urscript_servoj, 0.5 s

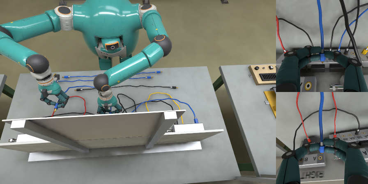R joints 111 75 -71 105 90 -87 -27, 550 -239 211, 34 -3 -94, 13 99 2, 9, tips 0 -14 130, 12 10 130, -12 13 132. L joints 123 36 -91 76 97 -78 -28, 584 4 143, 24 2 -97, 6 100 4, 7, tips 0 14 131, 12 -9 131, -12 -11 132. Torso joints 438. Base. Camera 847 102 931, -43 6 -90, 7 100 3
servoj([1.9363, 1.3154, -1.2386, 1.8253, 1.5646, -1.5192, -0.4797]) # right
rq_move(238) # right
set_thumb([0.000, -0.014, 0.130]) # right
set_index([0.012, 0.010, 0.130]) # right
set_middle([-0.012, 0.013, 0.132]) # right
servoj([2.1547, 0.6231, -1.5818, 1.3282, 1.6999, -1.3644, -0.4812]) # left
rq_move(241) # left
set_thumb([0.000, 0.014, 0.131]) # left
set_index([0.012, -0.009, 0.131]) # left
set_middle([-0.012, -0.011, 0.132]) # left
set_torso([0.438])
set_base([0.000, 0.000, 0.0000])

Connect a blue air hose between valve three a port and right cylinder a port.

servoj([1.8599, 1.2594, -1.2564, 1.5683, 1.5463, -1.4024, -0.8471]) # right
rq_move(255) # right
set_thumb([0.000, 0.005, 0.116]) # right
set_index([0.012, -0.005, 0.121]) # right
set_middle([-0.012, -0.005, 0.121]) # right
servoj([2.0316, 0.5390, -1.6390, 1.1958, 1.6353, -1.2423, -0.5484]) # left
rq_move(255) # left
set_thumb([0.000, -0.003, 0.119]) # left
set_index([0.012, 0.003, 0.123]) # left
set_middle([-0.012, 0.005, 0.122]) # left
set_base([0.000, 0.000, -0.0001])
